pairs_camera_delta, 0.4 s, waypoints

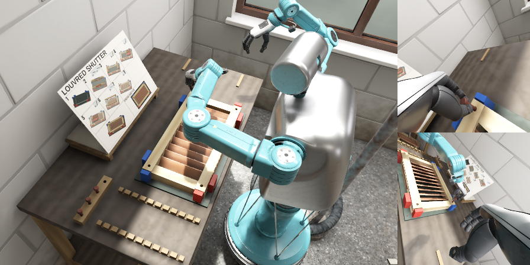R 250 -367 1394, -7 64 76, -99 6 -15, 48, tips 15 15 124, 21 78 125, 4 78 125. L -26 -196 1416, -8 59 80, 68 62 -39, 0, tips 15 -37 124, 16 -57 125, 7 -44 63. Base. Camera 1040, 7 -65 -76

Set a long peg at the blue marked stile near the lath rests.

R: position x=+0 y=+0 z=+0 thumb thumb_x=+0 thumb_y=-1 thumb_z=+0 index index_x=+0 index_y=+0 index_z=+0 middle middle_x=+0 middle_y=+0 middle_z=+0 | L: position x=-1 y=+14 z=+16 thumb thumb_x=+1 thumb_y=-10 thumb_z=-3 index index_x=+1 index_y=+10 index_z=-4 middle middle_x=+0 middle_y=+0 middle_z=+0 | base forward=+0 left=+0 turn_left=+0.0
